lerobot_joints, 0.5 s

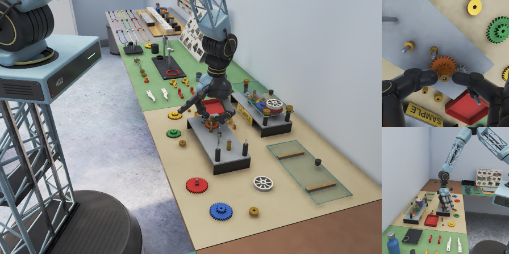R joints 6 47 28 118 -42 27 -102, 580 174 76, -6 3 -100, -90 42 6, 21, tips 0 -24 158, 30 114 166, 0 21 160, -30 117 163. Torso joints 558. Base. Camera 669 -787 666, -14 83 -54, 99 17 0
{"j1.pos": 5.8, "j2.pos": 47.0, "j3.pos": 28.0, "j4.pos": 118.3, "j5.pos": -41.6, "j6.pos": 27.5, "j7.pos": -101.7, "grip.pos": 14, "thumb_x.pos": 0.0, "thumb_y.pos": -23.8, "thumb_z.pos": 157.7, "index_x.pos": 30.3, "index_y.pos": 114.3, "index_z.pos": 165.8, "middle_x.pos": 0.0, "middle_y.pos": 20.8, "middle_z.pos": 160.4, "ring_x.pos": -30.3, "ring_y.pos": 117.1, "ring_z.pos": 163.1, "t1.pos": 558.0, "forward.pos": 0.0, "left.pos": 0.0, "turn_left.pos": 0.0}

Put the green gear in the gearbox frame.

{"j1.pos": 2.8, "j2.pos": 39.8, "j3.pos": 25.5, "j4.pos": 130.3, "j5.pos": -42.3, "j6.pos": 20.3, "j7.pos": -93.8, "grip.pos": 23, "thumb_x.pos": 0.0, "thumb_y.pos": -30.7, "thumb_z.pos": 157.7, "index_x.pos": 30.3, "index_y.pos": 124.6, "index_z.pos": 157.4, "middle_x.pos": 0.0, "middle_y.pos": 27.8, "middle_z.pos": 160.4, "ring_x.pos": -30.3, "ring_y.pos": 124.1, "ring_z.pos": 157.0, "t1.pos": 557.9, "forward.pos": 0.0, "left.pos": 0.0, "turn_left.pos": 0.0}
